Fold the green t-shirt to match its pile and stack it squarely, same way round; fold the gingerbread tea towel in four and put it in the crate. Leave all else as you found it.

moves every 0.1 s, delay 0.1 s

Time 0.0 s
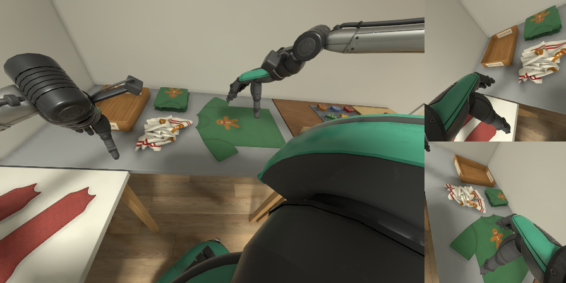C547 R532563350500600499434501575096t515488623i521606624m504606625r487607622l472604602e608497274 L438576314499600500566501425096t515512623i521394624m504394625r487393622l472396602e402543229 E459540

hold
E511508
E536527
E567550
E589567
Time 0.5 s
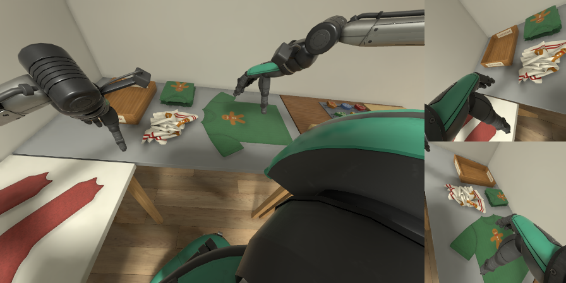C552 R546561347500600499443501582096t515488623i521606624m504606625r487607622l472604602e612495263 L448574322499600500557501418096t515512623i521394624m504394625r487393622l472396602e403541241 E465545

E591568
E569552
hold
hold
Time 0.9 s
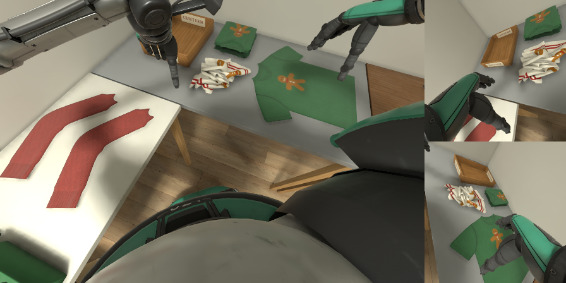C567 R581556331500600499472501596096t515488623i521606624m504606625r487607622l472604602e617490231 L480570338499600501529501404096t515512623i521394624m504394625r487393622l472396602e411537276 E484559

hold
hold
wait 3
E492499
E469496
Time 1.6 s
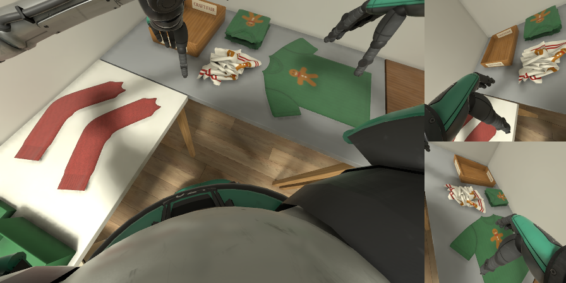C568 R582556330500600499473501596096t515488623i521606624m504606625r487607622l472604602e617490229 L481570339499600501527501404096t515512623i521394624m504394625r487393622l472396602e412536277 E485560

E436492
E402488
E374484
E357482
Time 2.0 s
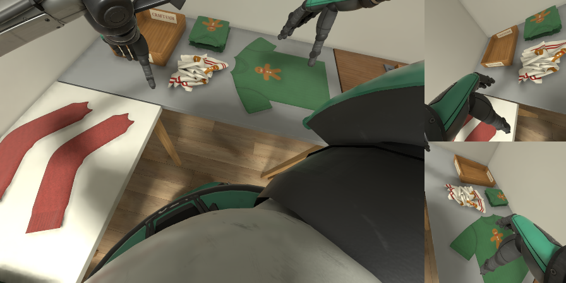C564 R545557350500600499443501582096t515488623i521606624m504606625r487607622l472604602e612491266 L447571325499600500557501418096t515512623i521394624m504394625r487393622l472396602e402537244 E465557

E353481
E362483
E384485
E417490
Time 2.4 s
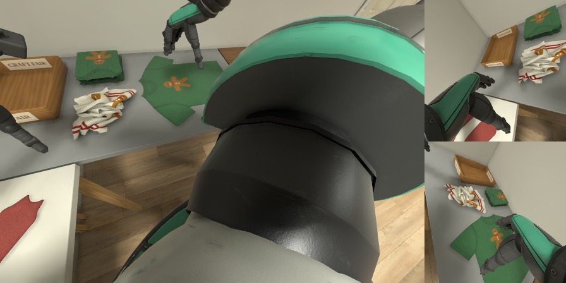C556 R472560352501600499407501536096t515488623i521606624m504606625r487607622l472604602e574493320 L405573277499600500593501464096t515512623i521394624m504394625r487393622l472396602e412540185 E431553

hold
hold
hold
hold
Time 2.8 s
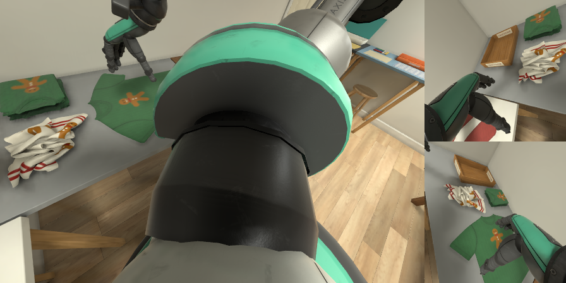C553 R453560346501600500402501521096t515488623i521606624m504606625r487607622l472604602e558494330 L398574260499600500598501480096t515512623i521394624m504394625r487393622l472396602e421541171 E422552

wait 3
E504499
E520495
E548490
E581483
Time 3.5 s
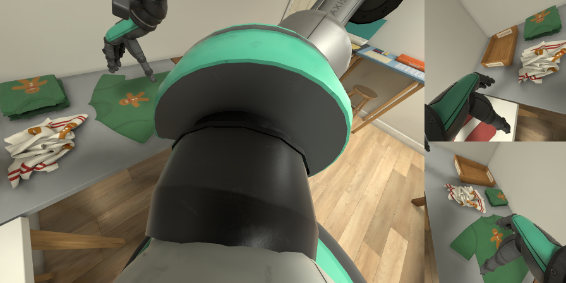C553 R457561347501600500403501524096t515488623i521606624m504606625r487607622l472604602e562494328 L400574264499600500597501476096t515512623i521394624m504394625r487393622l472396602e419541174 E424552

E613477
E637472
E653469
E659467
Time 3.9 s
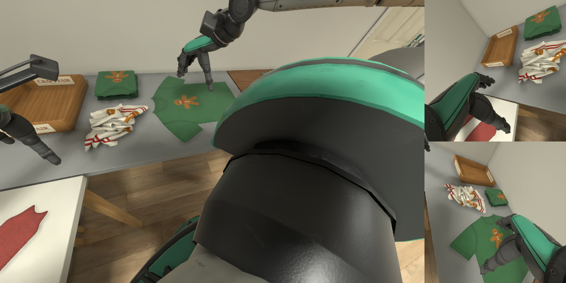C551 R515561354500600499424501566096t515488623i521606624m504606625r487607622l472604602e600495289 L426575305499600500576501435096t515512623i521394624m504394625r487393622l472396602e403542216 E451546

E654468
E638472
E613477
E581484
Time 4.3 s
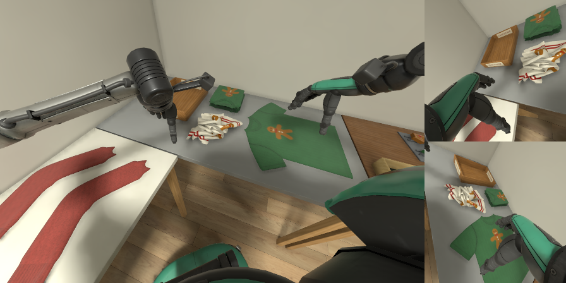C547 R587563321500600499478501597096t515488623i521606624m504606625r487607622l472604602e617497218 L486577334499600501523501403096t515512623i521394624m504394625r487393622l472396602e415543276 E487539

hold
hold
hold
hold
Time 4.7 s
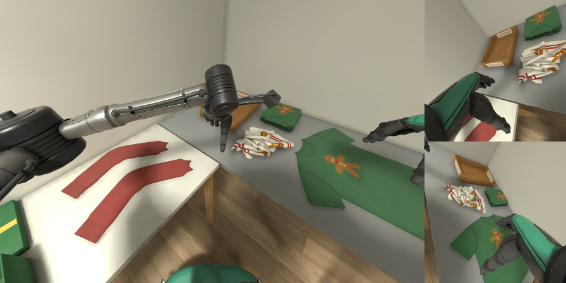C545 R605564300500600499499501600096t515488623i521606624m504606625r487607622l472604602e613498194 L509577335500600501502501400096t515512623i521394624m504394625r487393622l472396602e427544293 E500536

hold
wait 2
B500499499
B502497492
B504492480
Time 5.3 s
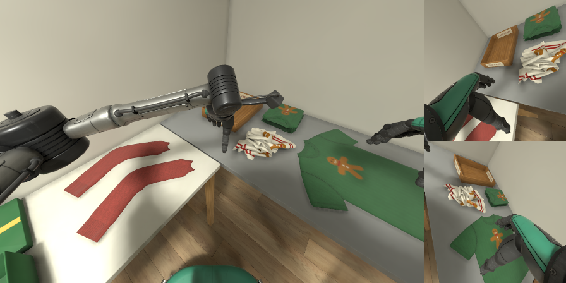C545 R605564300500600499499501600096t515488623i521606624m504606625r487607622l472604602e613498194 L510577335500600501501501400096t515512623i521394624m504394625r487393622l472396602e428544294 E500536

B507487467
B509482456
B511478445
B512474436
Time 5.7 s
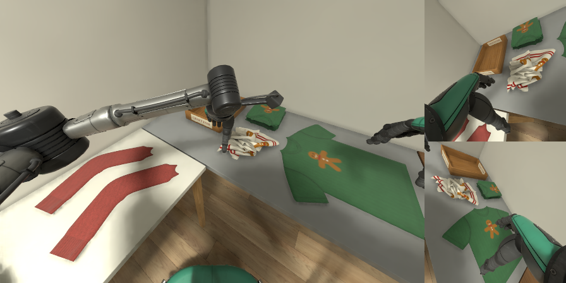C545 R605564300500600499499501600096t515488623i521606624m504606625r487607622l472604602e613498194 L510577334500600501501501400096t515512623i521394624m504394625r487393622l472396602e427544293 E500536

B513471429
B514469424
B515468421
B515468420
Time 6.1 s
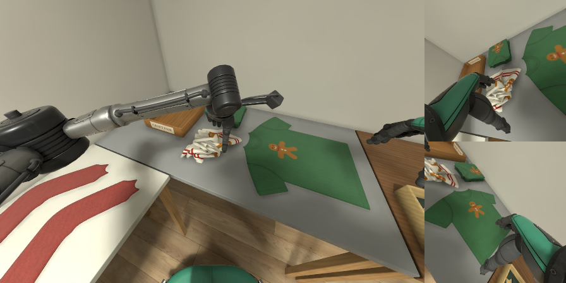C545 R605564300500600499499501600096t515488623i521606624m504606625r487607622l472604602e613498194 L510577334500600501501501400096t515512623i521394624m504394625r487393622l472396602e427544293 E500536

B514468422
B514469425
B513472431
B512475438
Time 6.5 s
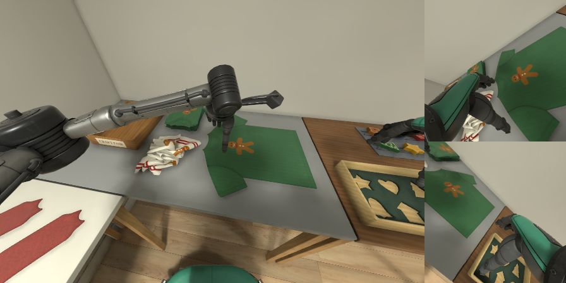C545 R605564300500600499499501600096t515488623i521606624m504606625r487607622l472604602e612498193 L510577334499600501501501400096t515512623i521394624m504394625r487393622l472396602e427544293 E500536

B510479448
B508484459
B505489472
B503493484
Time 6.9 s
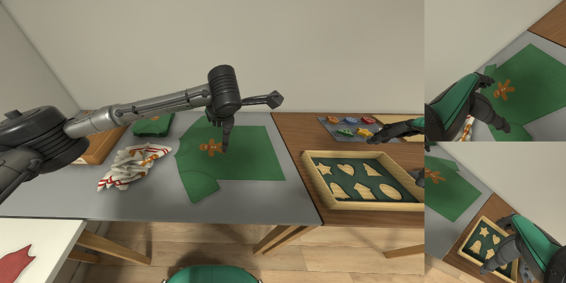C545 R605564300499600499499501600096t515488623i521606624m504606625r487607622l472604602e612498193 L510578334499600501501501400096t515512623i521394624m504394625r487393622l472396602e427544293 E500536

hold
hold
hold
B500500500
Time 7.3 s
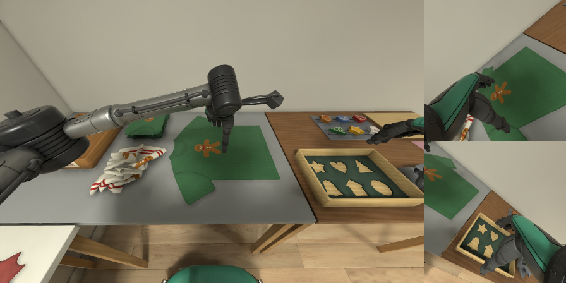C545 R605564300500600499499501600096t515488623i521606624m504606625r487607622l472604602e613498194 L510577335500600501501501400096t515512623i521394624m504394625r487393622l472396602e427544293 E500536

R501500502
R503501505501500501500e506505504
R503502509e510510506
R504502513501499501500e513514510
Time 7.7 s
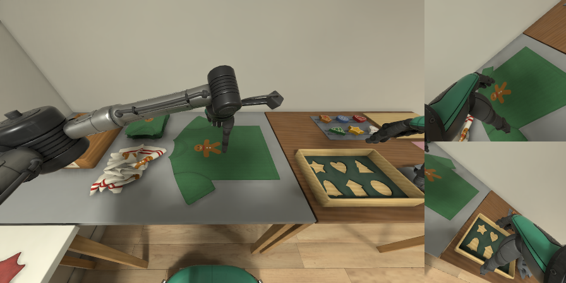C545 R606565302499600500499500600096t515488623i521606624m504606625r487607622l472604602e615500195 L510578335500600501501501400096t515512623i521394624m504394625r487393622l472396602e427544293 E500536

R504503517501499501500e516517513
R505505521502499501500e519521517
R505507525502499502500e520524521
R505509528502499502500e520527525
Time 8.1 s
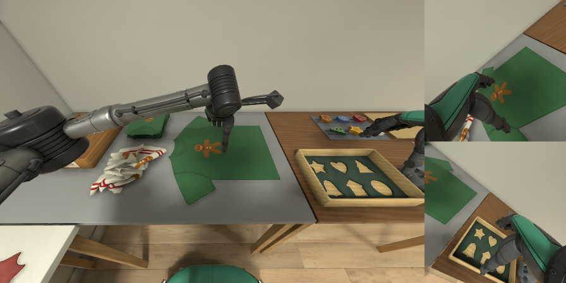C545 R607567311497600502497498600096t515488623i521606624m504606625r487607622l472604602e622508203 L510578335500600501501501400096t515512623i521394624m504394625r487393622l472396602e427544293 E500536

R503511532502500502500e519531529
R500513536502500502500e518533533 L500499500
R497516539e515535538
R494517541501500501500e511534542
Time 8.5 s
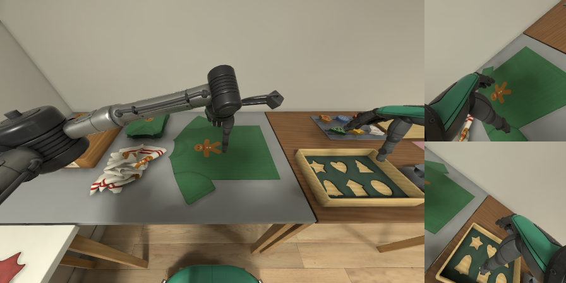C545 R607572325494600504497496600096t515488623i521606624m504606625r487607622l472604602e630522217 L510577335500600501501501400096t515512623i521394624m504394625r487393622l472396602e427544293 E500536

R490520542e507536544
R486519544501501501500
R480521544500501501500
R475520544e491533550
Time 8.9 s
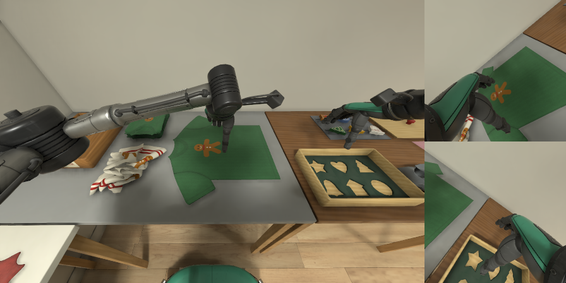C545 R601581343492600503498497600096t515488623i521606624m504606625r487607622l472604602e630537236 L510577334499600501501501400096t515512623i521394624m504394625r487393622l472396602e427544293 E500536

R470520543500500499500e486529550
R467518541500501499500e482524548
R464518537499501498500
R462515534
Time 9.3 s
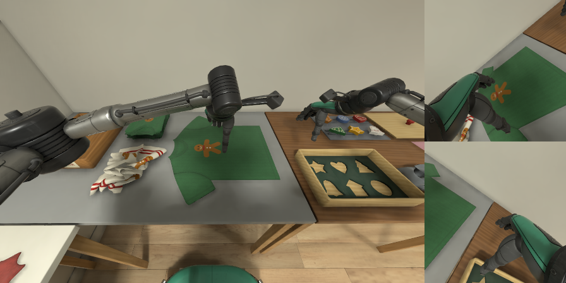C545 R588589360493600501498499600096t515488623i521606624m504606625r487607622l472604602e623548256 L510578335499600501501501400096t515512623i521394624m504394625r487393622l472396602e427544293 E500536

R461513530500500497500
R462510526500500497500
R464508522500500497500
R467506519500500498500
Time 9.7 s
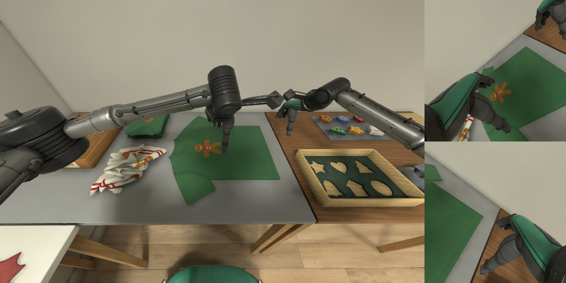C545 R572594371497600500498500600096t515488623i521606624m504606625r487607622l472604602e612554271 L510578335499600501501501400096t515512623i521394624m504394625r487393622l472396602e427544293 E500536

R471505515500500498500
R476503511500501498500
R481502507e486506511
R488501504500500499500e490506507
